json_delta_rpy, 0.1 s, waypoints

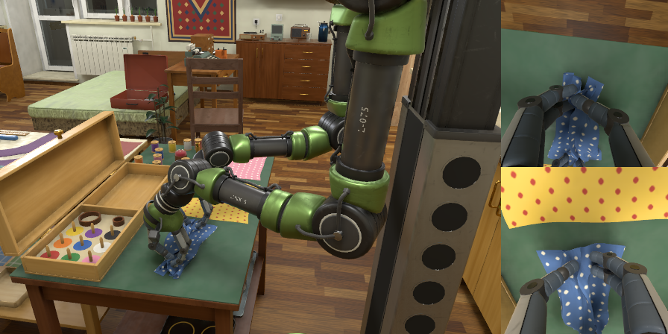R 447 -101 784, 1 0 -100, -100 1 -1, 15, tips 0 -17 145, 12 16 146, -12 16 146. L 461 77 795, 0 0 -100, 100 -1 0, 0, tips 0 -10 139, 12 -19 145, -12 -19 145. Base. Camera 178 773 1371, 11 -90 -42, -99 -13 1

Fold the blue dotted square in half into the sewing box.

{"right": {"position": {"x": -0.2, "y": 0.0, "z": -6.2}, "rotation": {"roll": 0.0, "pitch": 0.5, "yaw": 0.0}, "grip": 0.16, "thumb": {"thumb_x": 0.0, "thumb_y": -2.6, "thumb_z": 1.4}, "index": {"index_x": 0.0, "index_y": 2.3, "index_z": 0.7}, "middle": {"middle_x": 0.0, "middle_y": 2.8, "middle_z": 1.3}}, "left": {"position": {"x": 0.3, "y": 0.6, "z": -0.5}, "thumb": {"thumb_x": 0.0, "thumb_y": -17.0, "thumb_z": -12.2}, "index": {"index_x": 0.0, "index_y": 18.8, "index_z": -7.3}, "middle": {"middle_x": 0.0, "middle_y": 18.8, "middle_z": -7.5}}, "base": {"forward": 0.0, "left": -0.2, "turn_left": 0.0}}
